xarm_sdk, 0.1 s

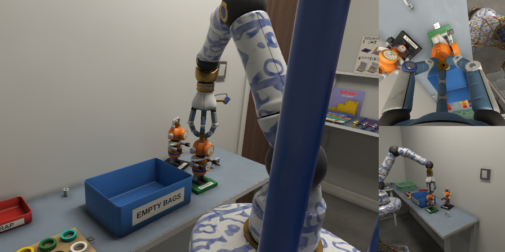R 521 -62 1008, 0 -1 -100, -84 54 -1, 19, tips 0 -17 146, 17 8 147, -13 9 145. Base. Camera -282 422 1305, 85 -45 -28, -46 -89 6
arm.set_servo_cartesian([521.3, -62.2, 1008.0, -179.4, -0.4, -122.5])
arm.set_gripper_position(112)
arm.move_thumb(0.0, -16.8, 146.0)
arm.move_index(17.4, 7.9, 146.7)
arm.move_middle(-13.5, 8.8, 145.0)
base.move(0.0, 0.0, 0.0)

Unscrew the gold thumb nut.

arm.set_servo_cartesian([520.3, -62.1, 1007.7, -179.6, -0.5, -122.7])
arm.set_gripper_position(23)
arm.move_thumb(0.0, -5.5, 140.7)
arm.move_index(2.5, -2.7, 138.2)
arm.move_middle(-2.6, 3.9, 139.1)
